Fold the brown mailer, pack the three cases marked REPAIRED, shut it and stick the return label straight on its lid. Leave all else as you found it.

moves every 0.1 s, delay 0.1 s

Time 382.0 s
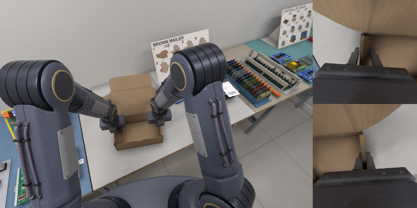C552 R505677352497599514598500519009e523550310 L451678344497598517598500517032e448550298 E490552

L500500499
hold
hold
R501500499500500500521
hold
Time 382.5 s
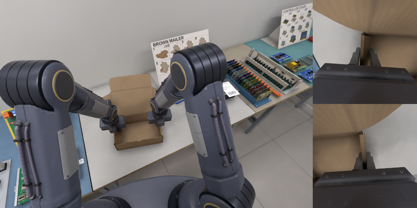C552 R505677352497599514598500519009e524550311 L451678344497598518599500517026e448550298 E490552

hold
hold
R500499499
hold
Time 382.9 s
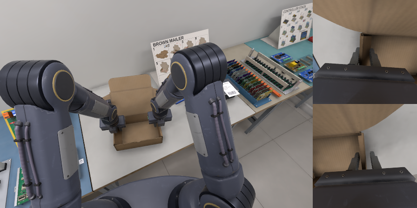C552 R505677352497599513598500519030e524550311 L451678344497598517598500517026e448550298 E490552

hold
hold
R501489497499500500500
R502470494497500499500
R508456492495499499500 L500500499505500502497
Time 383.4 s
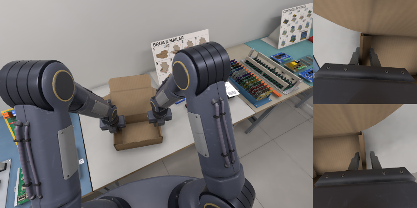C552 R505674351498599512598500519030e525549310 L451678344497598517598500517026e448550298 E490552

R519452493494499499500 L499502499515499503500
R535462501494499499500 L498503499521499504500
R551479513494498499500 L497503499523499504496
R553494531495496498540 L496501500519499504500
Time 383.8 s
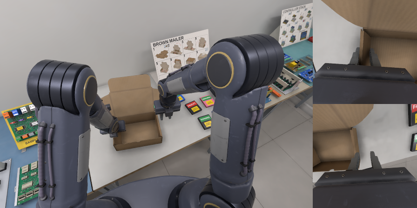C552 R516656351499600504598500521030e538540301 L450679344493592539598500518026e460550298 E490552

R539502550497493499540 L497500500e530512501
R525506562499490499540 L499502500503500501497e512507502
R516507565500489499540 L499504500501500500497e504506504
R511507564500489500540 L499506499499500501497
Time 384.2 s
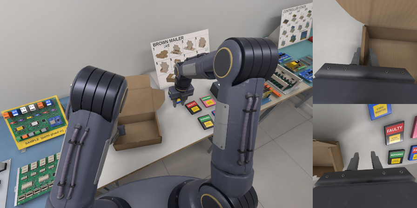C552 R532657373500600499595500532041e546547313 L449680344490586551598501519020e475555298 E490552

R510507561500490500540 L499507499499500504500
R509507556501490500534 L499508499499500508497
R507506549501491500500 L499508499498500510500
R505503534501494500500 L499509499499500511497
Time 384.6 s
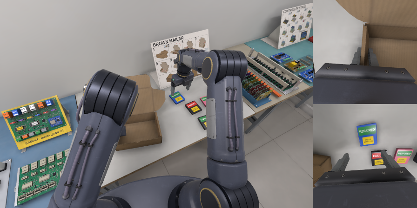C552 R536660399500600499589501546097e547564329 L448681344484586548598508519019e480557298 E490552

R502501516 L499510500500500511497
L500512500501500509500
L501514500
R499499500 L502516500502500503500
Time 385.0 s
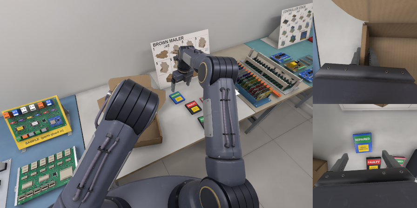C552 R537661406500600499587500550097e546572335 L447682344474585546596519518021e490562296 E490552

L502518500
L502518501502499503497
hold
L502513501503500501500
